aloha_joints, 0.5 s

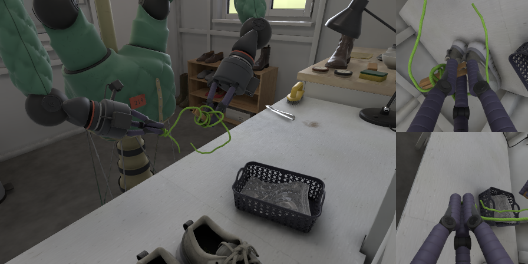R joints 35 -2 83 68 53 59 -50, 420 -154 158, 25 86 -44, 31 36 88, 4. L joints -9 41 25 84 46 35 -31, 546 -97 199, 0 -71 -70, 0 70 -71, 14. Torso joints 284. Camera 877 -496 440, -60 65 -47, 74 67 -2
[-0.149, 0.712, 0.433, 1.463, 0.810, 0.619, -0.542, 0.14, 0.612, -0.040, 1.450, 1.180, 0.925, 1.029, -0.878, 0.04, 0.284]

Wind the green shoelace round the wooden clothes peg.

[-0.149, 0.712, 0.433, 1.463, 0.811, 0.619, -0.543, 0.00, 0.611, -0.041, 1.450, 1.180, 0.925, 1.029, -0.877, 0.00, 0.284]
